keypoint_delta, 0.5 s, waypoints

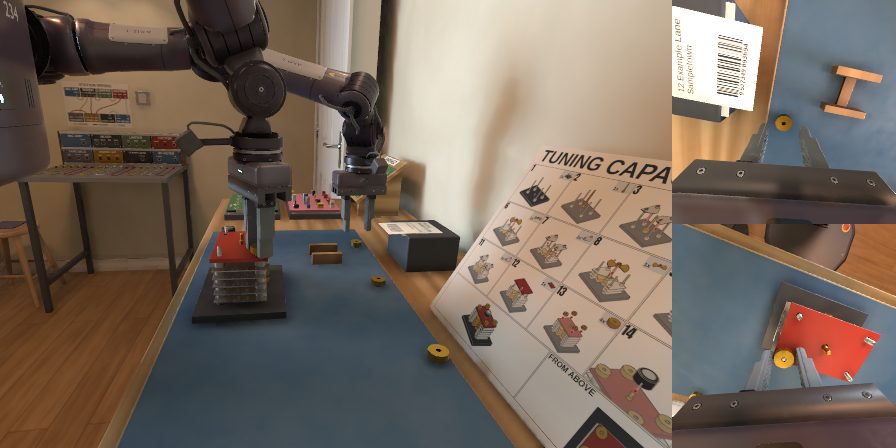R -103 184 498, 0 100 0, -57 0 82, 32. L 56 237 787, 0 100 -1, -96 0 -29, 40. Base. Camera 1148, 1 29 96, 100 -4 0

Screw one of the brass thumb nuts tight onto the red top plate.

R500500500523500553480499447 L501500500499499500500499499 B500500500
